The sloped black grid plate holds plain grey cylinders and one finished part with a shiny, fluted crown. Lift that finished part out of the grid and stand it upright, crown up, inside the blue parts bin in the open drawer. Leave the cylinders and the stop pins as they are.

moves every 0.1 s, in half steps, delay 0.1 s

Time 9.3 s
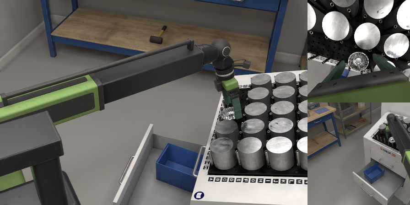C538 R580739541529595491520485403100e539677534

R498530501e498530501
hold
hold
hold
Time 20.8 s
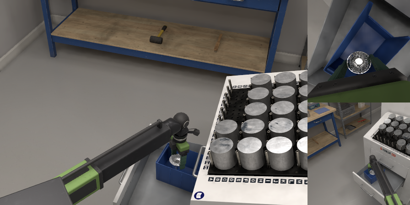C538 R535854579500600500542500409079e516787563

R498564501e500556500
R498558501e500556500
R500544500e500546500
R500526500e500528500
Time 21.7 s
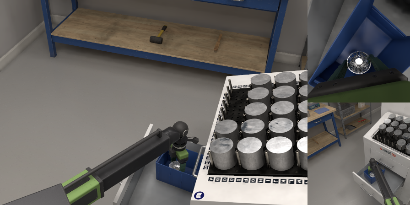C538 R535864579500600500542500409079e517798563

hold
hold
hold
hold
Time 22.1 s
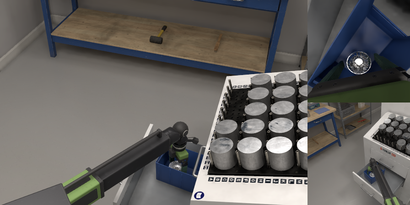C538 R535865579500600500542500409110e516798562

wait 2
R500498500
R500490500e499490503
R500476500e499478503
R500460500e499462503
R500444500e499450503
R500432500e499444503
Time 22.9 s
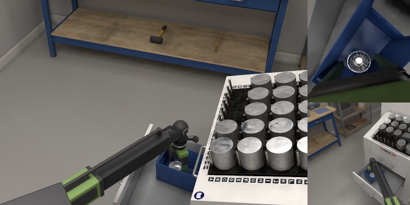C538 R535861579500600500542500409110e516792562

R500430500e499444503
R500430500e499444503
R500428500e499444503
R500430500e499444503
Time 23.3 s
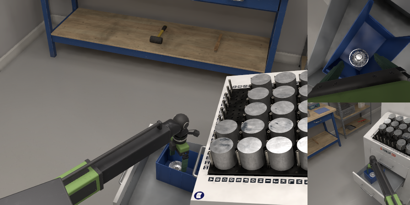C538 R535852579500600500542500409110e516785562

R500432500e499444503
R500430500e499444503
R500430500e499444503
R500430500e499444503
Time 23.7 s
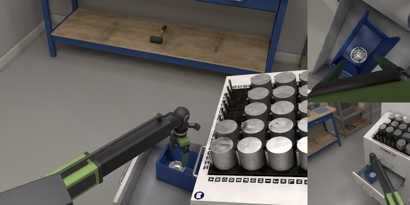C538 R535842579500600500542500409110e516775562

R500436500e499444503
R500448500e499448503
R500464500e499466503
hold
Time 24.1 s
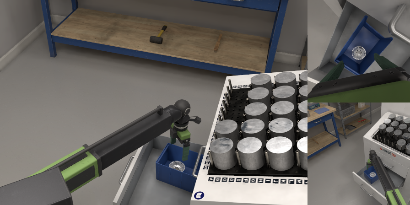C538 R535832579500600500542500409110e516765562

hold
hold
hold
hold
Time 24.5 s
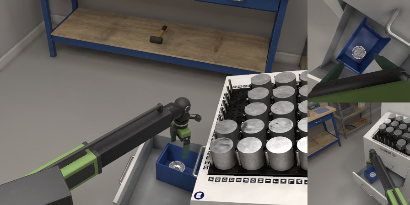C538 R535830579500600500542500409110e516763562

hold
hold
hold
hold
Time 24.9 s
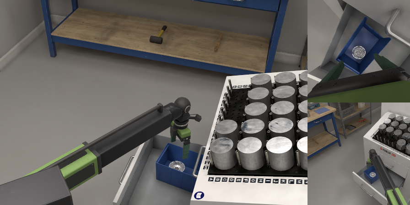C538 R535830579500600500542500409110e516763562

hold
